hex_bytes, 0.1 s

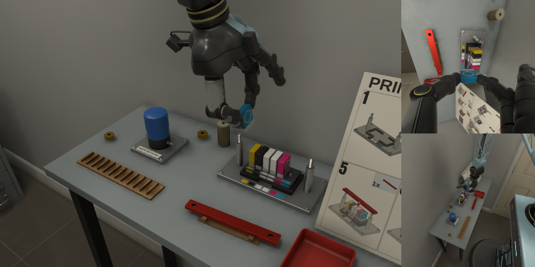R 56 318 545, 28 95 13, 54 -26 80, 27, tips 0 -25 175, 30 107 171, 0 26 177, -30 95 176. Camera 536, -3 56 83, 100 6 0

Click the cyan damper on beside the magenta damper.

73888B8DC84886480FEA7800800800800800800800800800800800800
